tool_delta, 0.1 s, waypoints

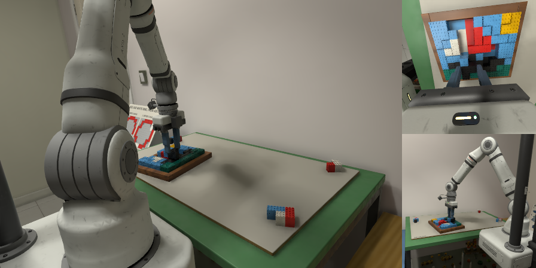R -123 281 841, 0 100 0, 61 0 79, 37. Base. Camera 363, -2 27 96, 100 8 0

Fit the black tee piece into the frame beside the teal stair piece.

R500500511500500499490 B500500500
